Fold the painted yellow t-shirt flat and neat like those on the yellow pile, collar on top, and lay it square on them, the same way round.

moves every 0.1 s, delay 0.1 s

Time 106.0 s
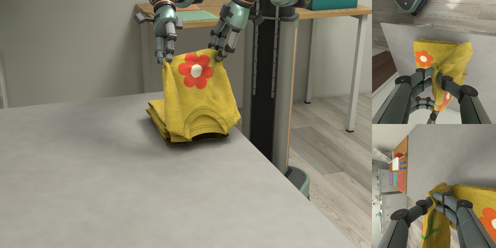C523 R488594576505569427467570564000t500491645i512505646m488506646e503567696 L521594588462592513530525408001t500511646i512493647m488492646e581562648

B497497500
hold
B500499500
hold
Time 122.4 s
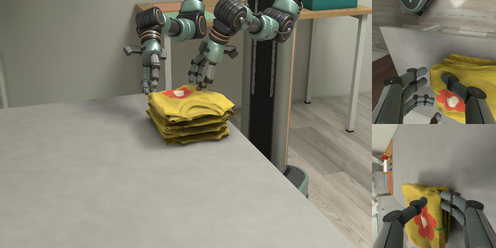C523 R475624613504568427469571564025t500478646i512521647m488521646e506604725 L508624623462591515527527408026t500522645i512479646m488479647e574594677

R500492505 L501490502503500501500
R500490505 L501489501503501501500
R499484499503501502500 L502484497500501500500
R498478493505501503500 L503478492498500499500
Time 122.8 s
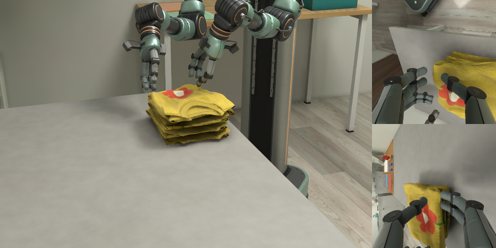C523 R475621615504568427470571564025t500478646i512521647m488521646e506605726 L509620623461590520526532409026t500522645i512479646m488479647e574592675

R498474490506501504500 L504475490497499499500
R498474490506501504500 L505476489497499499500
R499474491506501504500 L505476489497499499500
R499474491506501503500 L504475490497500499500
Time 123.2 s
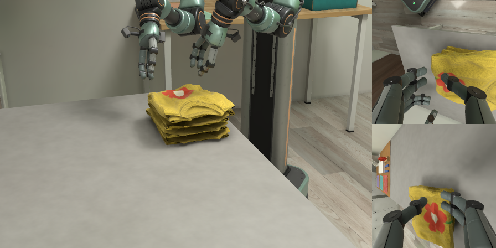C523 R473611611499574433467563570025t500478646i512521647m488521646e505598717 L510611619462591516527528408026t500522645i512479646m488479647e573588671

R498474491506501503500 L504475490497500499500
R498474491506501504500 L504476490497499499500
R498474490506502504500 L504476490497499499500
R498475491506502503500 L504477491497500499500
